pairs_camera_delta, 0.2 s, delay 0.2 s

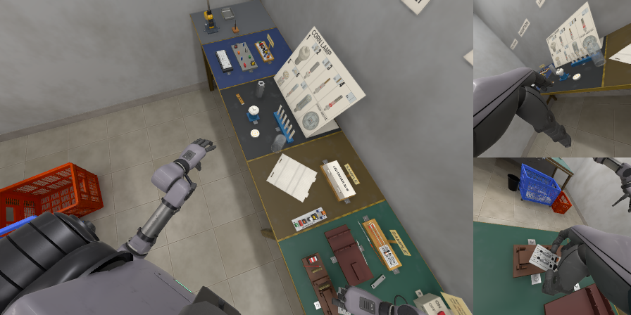R 399 532 668, 2 43 90, -96 -25 14, 20, tips 15 22 108, 23 71 110, 5 43 66, -12 41 59, -27 38 54. L -134 -1 778, 18 7 98, -49 87 3, 96, tips 15 12 123, 26 -105 124, 5 -106 125, -16 -106 122, -40 -102 103. Base. Camera 885, 0 -36 -93

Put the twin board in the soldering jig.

R: position x=-21 y=+21 z=+12 rotation rx=+3.5 ry=-11.8 rz=-23.8 grip=-15 thumb thumb_x=+1 thumb_y=+3 thumb_z=+0 index index_x=+0 index_y=-3 index_z=-1 middle middle_x=+0 middle_y=+0 middle_z=+0 ring ring_x=+0 ring_y=+0 ring_z=+0 little little_x=+0 little_y=+0 little_z=+0 | L: position x=+0 y=+0 z=+0 thumb thumb_x=+0 thumb_y=+0 thumb_z=+0 index index_x=+0 index_y=+0 index_z=+0 middle middle_x=+0 middle_y=+0 middle_z=+0 | base forward=+0 left=+0 turn_left=+0.0
